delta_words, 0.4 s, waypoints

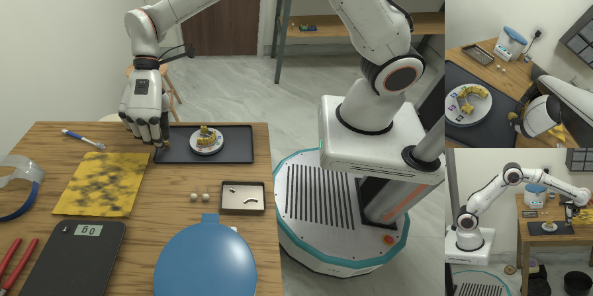R -196 485 462, 0 100 -3, -11 -3 -99, 8, tips 21 46 177, 22 87 178, 9 62 105, -14 57 94, -30 56 85. Base. Camera 528, -4 76 65, 100 5 0

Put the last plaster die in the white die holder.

R down 12 tipaway 0 close 1t500500500i500500500m500500500r500500500l500500500 B500500500
